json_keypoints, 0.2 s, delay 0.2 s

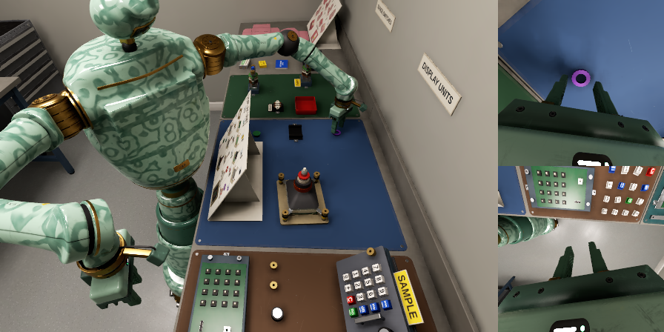R 517 -299 312, 0 0 -100, 88 -47 0, 30. L 310 685 33, 0 -1 -100, 6 -100 1, 49. Base. Camera 837 -256 848, -55 44 -71, 66 75 -5
{"right": {"points": [517.3, -298.5, 432.0, 495.5, -287.0, 312.0, 539.2, -310.4, 312.0]}, "left": {"points": [309.7, 685.4, 152.6, 311.6, 650.3, 32.8, 307.7, 719.1, 32.4]}, "base": [0.0, 0.0, 0.000]}

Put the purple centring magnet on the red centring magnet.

{"right": {"points": [517.4, -298.6, 431.9, 495.5, -287.1, 311.9, 539.2, -310.5, 311.9]}, "left": {"points": [310.5, 686.5, 152.4, 312.4, 651.7, 32.5, 308.5, 720.5, 32.3]}}
